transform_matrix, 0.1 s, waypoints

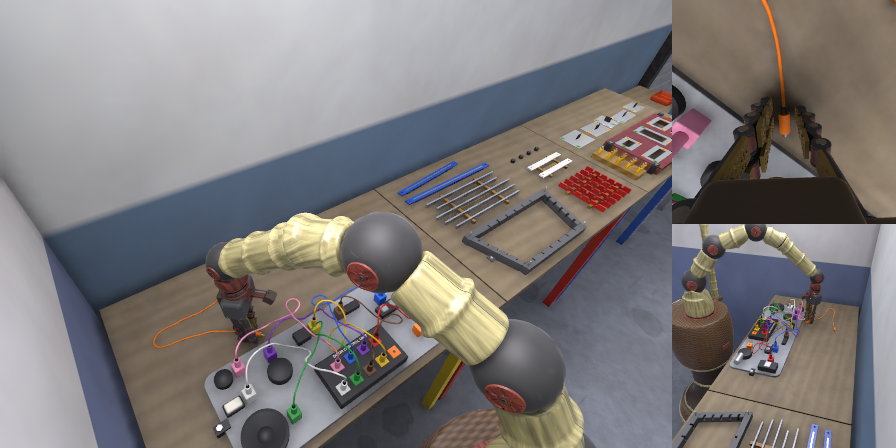R 576 370 842, -4 -8 -100, 87 -49 0, 27. Base. Camera 31 411 1755, 64 -31 -70, -38 -92 6
matrix: 0.492 0.869 -0.045 0.576 0.865 -0.494 -0.083 0.370 -0.094 0.002 -0.996 0.842; gripper: 0.027
base: 0.000 0.000 0.000

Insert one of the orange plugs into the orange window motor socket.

matrix: 0.492 0.870 -0.045 0.576 0.865 -0.494 -0.085 0.370 -0.096 0.003 -0.995 0.840; gripper: 0.012
base: 0.001 0.000 0.000
